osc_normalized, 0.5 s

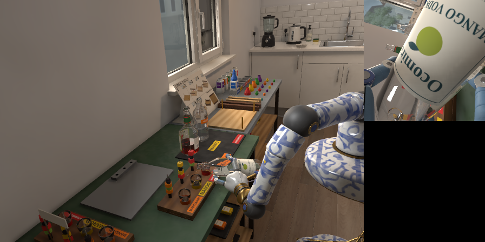R 516 177 76, 66 -75 1, 18 15 -97, 78, tips 0 -50 149, 33 33 147, -33 30 147. Base. Camera 176 1066 707, 47 -79 -39, -87 -47 -9

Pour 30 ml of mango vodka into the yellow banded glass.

[-0.008, 0.033, -0.013, -0.051, 0.057, 0.009, 0.12, 0.000, -0.041, -0.002, -0.062, -0.015, -0.019, 0.047, -0.017, -0.008, 0.000, 0.000, 0.000]
